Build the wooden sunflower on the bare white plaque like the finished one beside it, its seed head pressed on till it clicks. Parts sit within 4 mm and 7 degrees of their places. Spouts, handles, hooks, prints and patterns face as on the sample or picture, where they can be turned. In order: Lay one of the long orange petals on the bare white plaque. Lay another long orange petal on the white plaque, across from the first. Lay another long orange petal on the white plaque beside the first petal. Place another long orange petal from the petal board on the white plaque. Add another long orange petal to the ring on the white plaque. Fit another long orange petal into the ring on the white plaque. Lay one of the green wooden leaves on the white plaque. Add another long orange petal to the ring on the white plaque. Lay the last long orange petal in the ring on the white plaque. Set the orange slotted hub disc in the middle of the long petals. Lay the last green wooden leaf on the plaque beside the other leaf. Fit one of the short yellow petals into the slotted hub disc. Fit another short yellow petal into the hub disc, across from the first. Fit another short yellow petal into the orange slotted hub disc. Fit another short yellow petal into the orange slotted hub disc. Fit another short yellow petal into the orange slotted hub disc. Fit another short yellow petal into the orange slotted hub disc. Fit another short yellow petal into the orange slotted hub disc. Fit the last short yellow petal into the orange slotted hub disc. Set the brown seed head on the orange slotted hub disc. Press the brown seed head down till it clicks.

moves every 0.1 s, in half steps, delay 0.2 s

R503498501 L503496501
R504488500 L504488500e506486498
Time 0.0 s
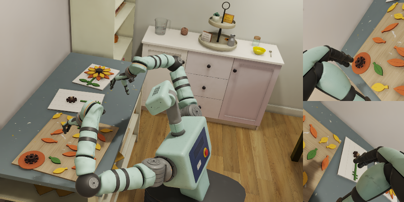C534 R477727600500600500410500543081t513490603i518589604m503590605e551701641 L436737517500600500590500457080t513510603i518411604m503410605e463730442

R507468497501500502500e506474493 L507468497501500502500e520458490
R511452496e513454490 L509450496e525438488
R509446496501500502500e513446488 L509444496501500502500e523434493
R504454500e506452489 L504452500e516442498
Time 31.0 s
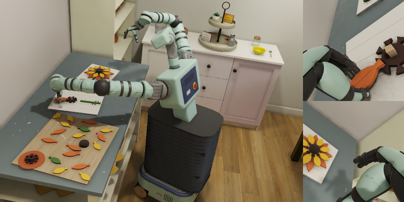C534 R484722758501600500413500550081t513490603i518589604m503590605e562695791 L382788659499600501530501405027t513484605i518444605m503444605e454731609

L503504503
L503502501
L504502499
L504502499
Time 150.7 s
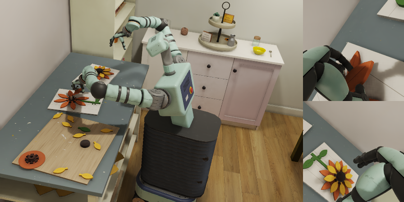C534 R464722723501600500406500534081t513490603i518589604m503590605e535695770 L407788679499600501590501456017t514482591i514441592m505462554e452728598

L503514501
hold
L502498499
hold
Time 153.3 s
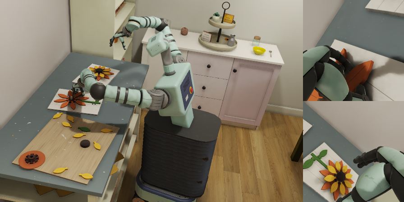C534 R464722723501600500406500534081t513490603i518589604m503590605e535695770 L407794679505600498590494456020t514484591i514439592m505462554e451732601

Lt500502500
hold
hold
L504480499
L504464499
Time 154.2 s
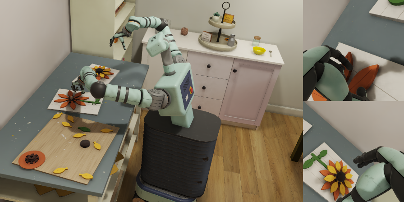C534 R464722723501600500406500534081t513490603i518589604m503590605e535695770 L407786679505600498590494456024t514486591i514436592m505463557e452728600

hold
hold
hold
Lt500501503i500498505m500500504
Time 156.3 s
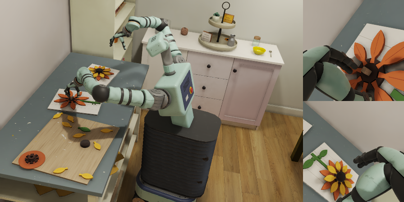C534 R464722723501600500406500534081t513490603i518589604m503590605e535695770 L402781654503600499596497473046t513491605i517431606m503431605e458724580

L482502397500478504500t500499500i500501500m500501500
L482500397500478504500t500494499i500504499m500503499
L484500396499478503500t500502500i500499500m500500501
L482500397499478503500m500499500
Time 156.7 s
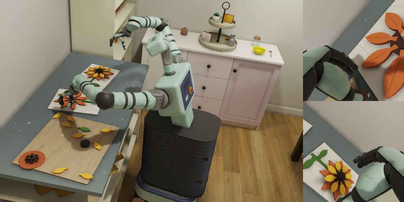C534 R464722723501600500406500534081t513490603i518589604m503590605e535695770 L397782631500600500599500490039t513486604i517434605m503434605e466725567

L482500397499478503500
L483498399500478500500
L483498399500478500500e520494481
L480498398498478501500e517496484
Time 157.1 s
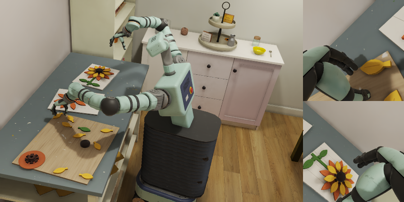C534 R464722723501600500406500534081t513490603i518589604m503590605e535695770 L393783608498600500600502507041t513487604i517434605m503434605e473726558

L481496400498478501500
L483498399500478500500
L483496399500478500500
L483496399498478501500
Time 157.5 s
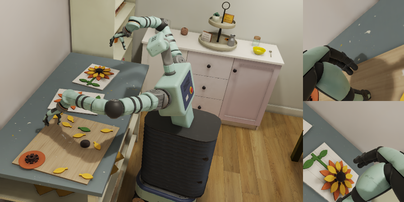C534 R464722723501600500406500534081t513490603i518589604m503590605e535695770 L388784582499600500597501525041t513487604i517434605m503433605e477725554

L483496399498478501500
L483496399499478503500
L481494400499478503500
L480494398498478501500
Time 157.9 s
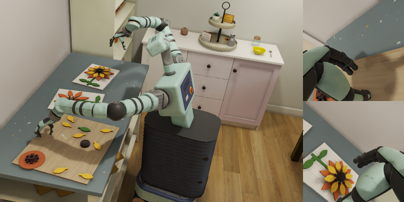C534 R464722723501600500406500534081t513490603i518589604m503590605e535695770 L383784559499600500591501541041t513487604i517434605m503433605e478727553

L482496402498480501500
L486496417498482501500
L490496433498484501500
L492496454498490501500
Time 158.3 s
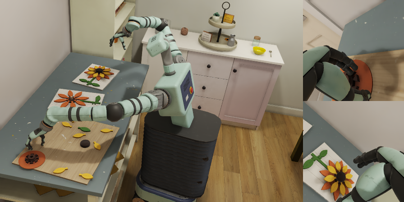C534 R464722723501600500406500534081t513490603i518589604m503590605e535695770 L380784539499600500584501553041t513487604i517434605m503433605e474730556

L496496474498494501500
L500496489
hold
hold
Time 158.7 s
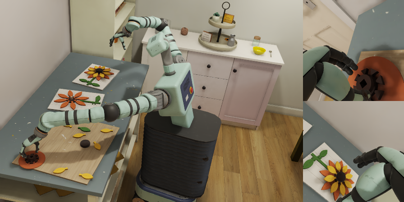C534 R464722723501600500406500534081t513490603i518589604m503590605e535695770 L378784530499600500580501559041t513487604i517434605m503433605e470733558

hold
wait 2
L502494506
hold
hold
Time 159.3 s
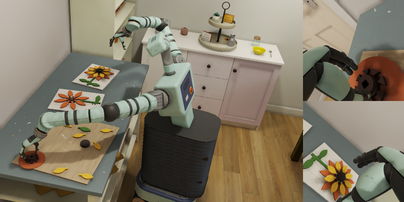C534 R464722723501600500406500534081t513490603i518589604m503590605e535695770 L377783530499600499580501559041t513487604i517434605m503433605e470733558

hold
L507504501
L510512503
L507512501
L504510500
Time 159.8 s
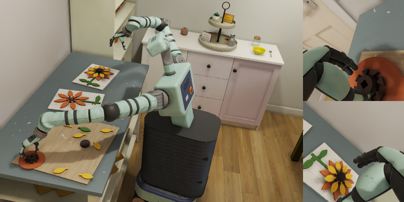C534 R464722723501600500406500534081t513490603i518589604m503590605e535695770 L378785530499600499581501559041t513487604i517434605m503433605e471733558

L503508501502498499500
L503506503t500497500i500503500m500502500
L503502503t500495500i500505500m500505500
Lt500495500
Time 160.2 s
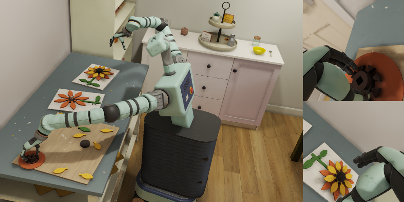C534 R464722723501600500406500534081t513490603i518589604m503590605e535695770 L378788530499600500580501560040t513487604i517434605m503434605e470734558

L503498503t500496500i500505500m500505500
Lt500496500i500505500m500505500
Lt500501500m500505500
Li501505500m500505500
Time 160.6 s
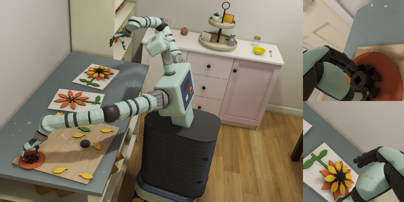C534 R464722723500600500406500534081t513490603i518589604m503590605e535695770 L378788530499600500580501560030t513483604i517439605m503440605e470734558

Lt500493499i500504499m500501499
Lt501484497i500507498m500502499
L505494502t501478494i500510497m500503498
L504480500t502480495m500505499
L503464503t501484496
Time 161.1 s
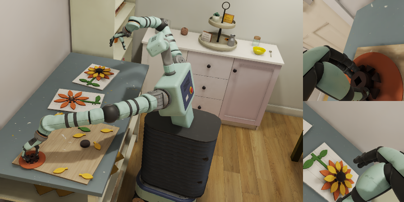C534 R464722723501600500406500534081t513490603i518589604m503590605e535695770 L378788530499600500580501560027t513481604i518442605m503442605e470734558

L507466517501502502500t501488497i499509498
L509474533498506501500t501487497
L513482553498508501500t502485496i499511497m501506498
L514488572500510500500t502482496i499512497m501507498e513478495
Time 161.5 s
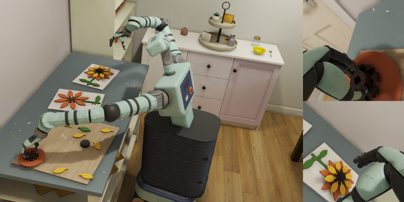C534 R464722723501600500406500534081t513490603i518589604m503590605e535695770 L379783534499600500581501558027t513481604i518441605m503441605e472731557

L516492588502514499500t502482495
L518490598502516499500
L520488602500514500500
L520490602500514500500
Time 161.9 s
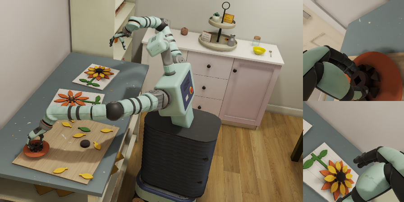C534 R464722723501600500406500534081t513490603i518589604m503590605e535695770 L381782549499600500586501551026t513481604i518441605m504442605e476727554

L518490603502516499500
L518490603502516499500
L518492603500516500500
L519494600500516500500
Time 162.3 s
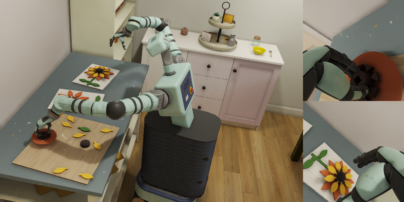C534 R464722723501600500406500534081t513490603i518589604m503590605e535695770 L385780572498600500591502541026t513481604i518441605m504442605e476725555

L519494600502516499500
L518492603502516499500e472490533
L517492601500514500500e469492536
L519492600500514500500e466498539
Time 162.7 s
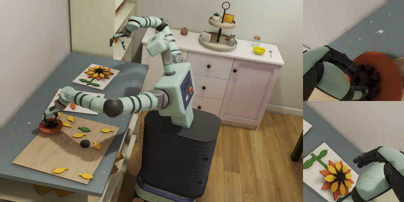C534 R464722723501600500406500534081t513490603i518589604m503590605e535695770 L388780594498600500595502530026t513480604i518441605m504442605e472724559

L519494600502516499500e467498541
L519494600500516500500
L519494600500514500500
L517494601500516500500
